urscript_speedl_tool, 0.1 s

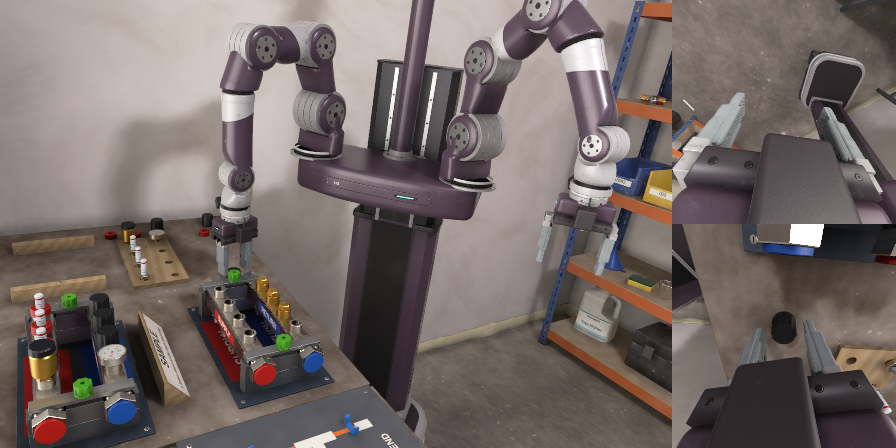R -187 555 1090, 0 100 0, -72 0 -70, 49. L 482 373 880, 0 100 0, -94 0 35, 94. Base. Camera 600, 4 36 93, 100 -10 0

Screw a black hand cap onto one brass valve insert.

speedl(in_tool([0.002, 0.003, 0.051, 0.00, 0.00, 0.00]), a=5) # right
rq_move(123) # right
speedl(in_tool([0.000, 0.000, 0.000, 0.00, 0.00, 0.00]), a=5) # left
rq_move(0) # left
set_base([0.000, 0.000, 0.00])
